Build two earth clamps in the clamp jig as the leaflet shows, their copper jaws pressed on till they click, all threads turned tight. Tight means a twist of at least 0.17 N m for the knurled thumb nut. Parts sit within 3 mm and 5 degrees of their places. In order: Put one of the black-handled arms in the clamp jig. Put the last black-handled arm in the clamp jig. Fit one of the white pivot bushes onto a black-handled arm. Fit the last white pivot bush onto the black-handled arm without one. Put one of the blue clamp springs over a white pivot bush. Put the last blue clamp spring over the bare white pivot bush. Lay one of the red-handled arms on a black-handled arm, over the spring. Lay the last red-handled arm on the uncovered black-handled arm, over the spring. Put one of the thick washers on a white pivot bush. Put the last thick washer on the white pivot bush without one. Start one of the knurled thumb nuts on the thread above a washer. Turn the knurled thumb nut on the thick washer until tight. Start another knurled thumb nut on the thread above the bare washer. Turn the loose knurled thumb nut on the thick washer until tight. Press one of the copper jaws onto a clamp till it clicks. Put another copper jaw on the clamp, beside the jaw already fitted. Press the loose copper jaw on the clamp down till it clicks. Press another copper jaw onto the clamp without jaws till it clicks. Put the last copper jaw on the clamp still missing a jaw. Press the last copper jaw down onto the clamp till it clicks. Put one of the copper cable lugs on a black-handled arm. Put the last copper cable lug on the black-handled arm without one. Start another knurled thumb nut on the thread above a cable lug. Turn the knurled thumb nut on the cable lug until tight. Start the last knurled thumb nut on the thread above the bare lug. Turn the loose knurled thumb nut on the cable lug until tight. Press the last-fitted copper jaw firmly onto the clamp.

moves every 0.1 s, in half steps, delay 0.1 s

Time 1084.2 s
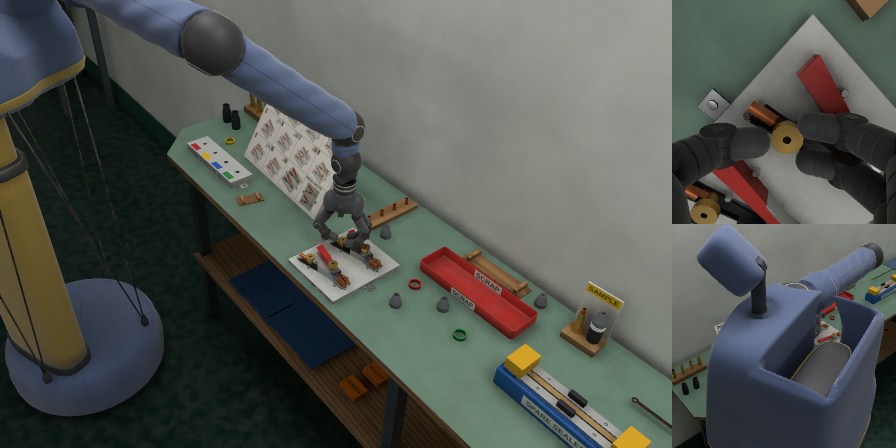C538 R510780584499600501600501499020t500478658i515520661m485520660e442618541

R498496500500406500500e515492520
R498496498500406500500
R498496496500406500500
R498496498500406500500
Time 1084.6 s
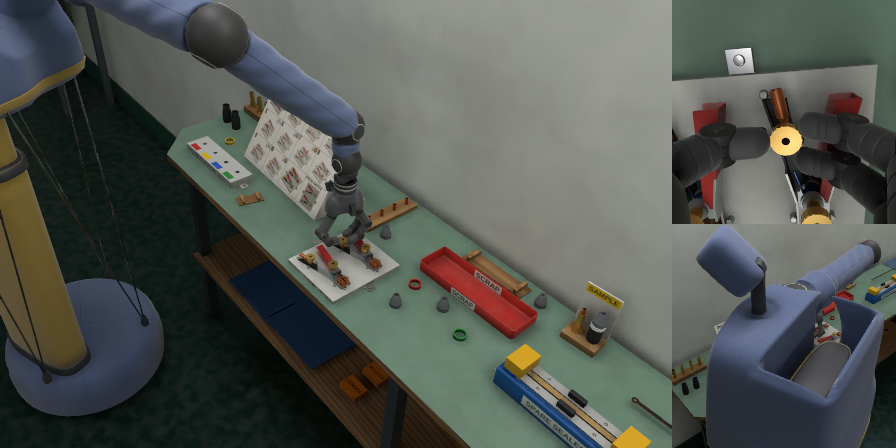C538 R510780583499600500575501566020t500478658i515520661m485521660e443616543

R498496500500406500500e513498518
R498496500500406500500
R498496500500406500500
R496496498500406500500
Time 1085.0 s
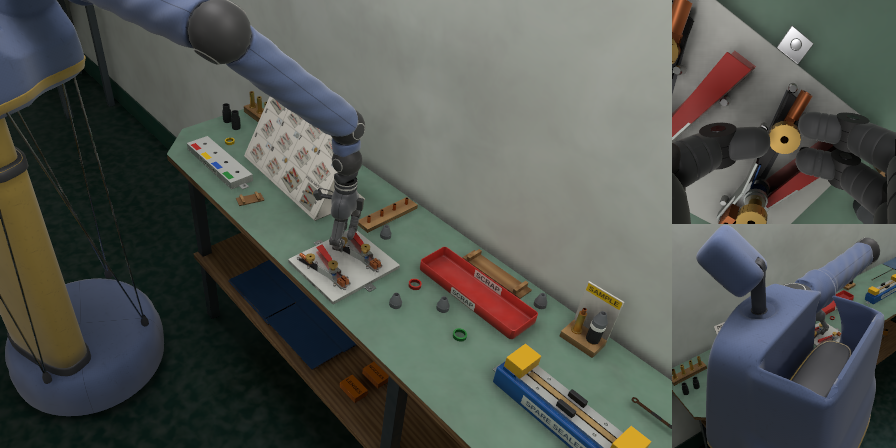C538 R510780583499600499512501599020t500478658i515520661m485521660e445614544

R498496500500406500500e508500514
R498496500500406500500
R500496500500406500500
R498496500500406500500
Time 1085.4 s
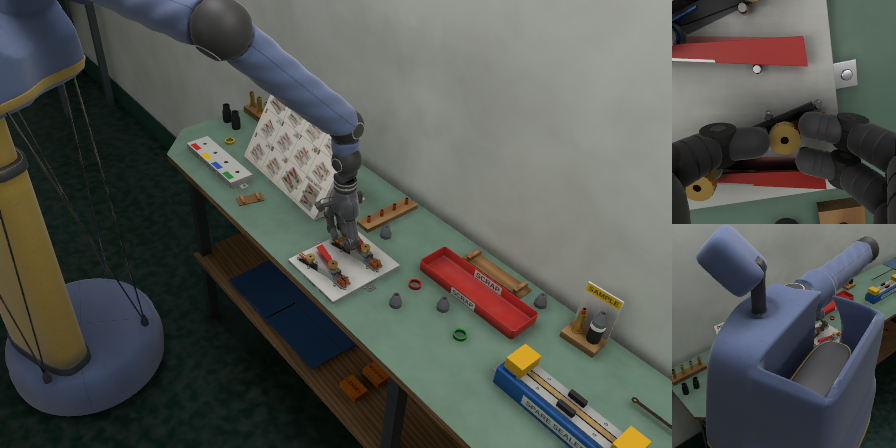C538 R510780583500600499443501582020t500478658i515520661m485521660e445613545

R498496500500406500500
R496496500500406500500e506504510
R496496502500406500500
R498496500502406500500
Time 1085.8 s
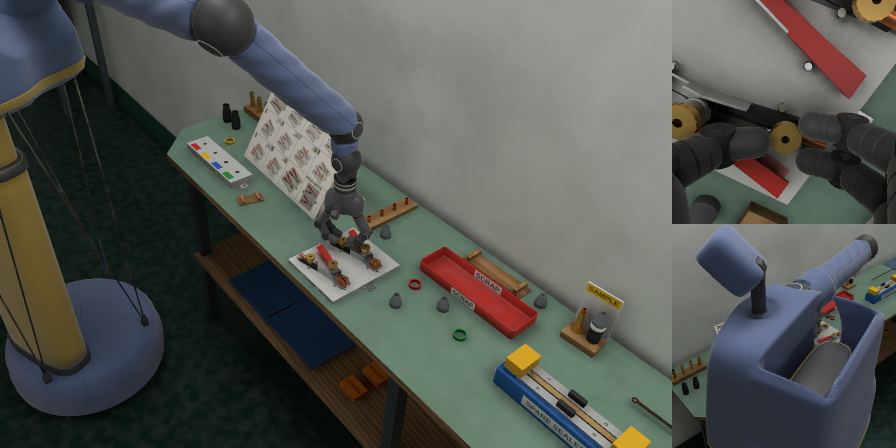C538 R510780584500600499403501524020t500478658i515520661m485521660e445612545

R496496500500406500500
R496496500500406498500
R496496500500406500500
R496496500500406500500e506504512
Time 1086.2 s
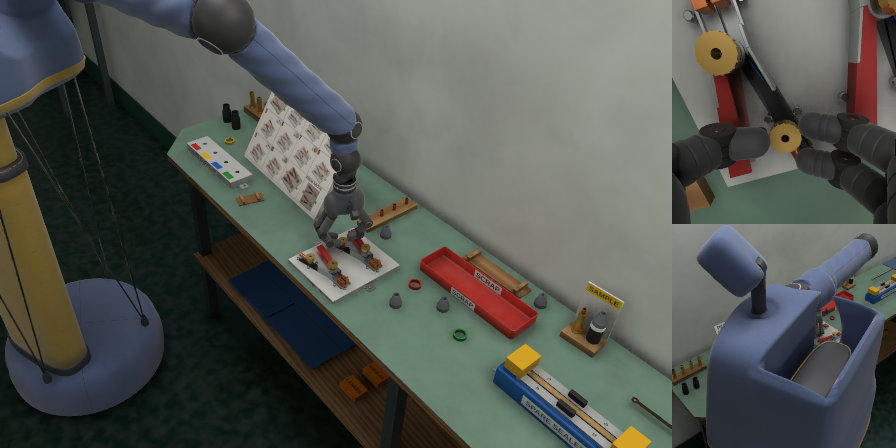C538 R510780584501600500412501453020t500478658i515520661m485521660e446611546

R496496502500406500500
R496496500500406500500
R496496498500406500500
R498496500500406500500e506508512
